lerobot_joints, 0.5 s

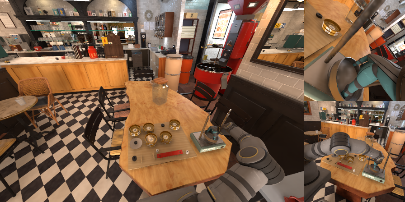R joints 81 60 41 73 -9 32 -48, 448 -414 114, -1 1 -100, 99 -15 -1, 52, tips 9 -7 104, 17 78 107, 5 37 62. Torso joints 557. Base. Camera 27 140 788, 81 -16 -56, -20 -98 0
{"j1.pos": 80.6, "j2.pos": 59.6, "j3.pos": 41.1, "j4.pos": 73.3, "j5.pos": -9.4, "j6.pos": 31.9, "j7.pos": -48.3, "grip.pos": 65, "thumb_x.pos": 9.1, "thumb_y.pos": -7.4, "thumb_z.pos": 103.7, "index_x.pos": 16.6, "index_y.pos": 78.5, "index_z.pos": 107.0, "middle_x.pos": 5.2, "middle_y.pos": 36.6, "middle_z.pos": 62.1, "t1.pos": 557.0, "forward.pos": 0.0, "left.pos": 0.0, "turn_left.pos": 0.0}

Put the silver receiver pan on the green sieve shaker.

{"j1.pos": 77.6, "j2.pos": 62.7, "j3.pos": 40.0, "j4.pos": 69.8, "j5.pos": -9.9, "j6.pos": 30.7, "j7.pos": -48.0, "grip.pos": 100, "thumb_x.pos": 8.1, "thumb_y.pos": -27.6, "thumb_z.pos": 93.5, "index_x.pos": 18.6, "index_y.pos": 98.3, "index_z.pos": 100.2, "middle_x.pos": 5.2, "middle_y.pos": 36.6, "middle_z.pos": 62.1, "t1.pos": 557.1, "forward.pos": 0.1, "left.pos": 0.0, "turn_left.pos": 0.0}
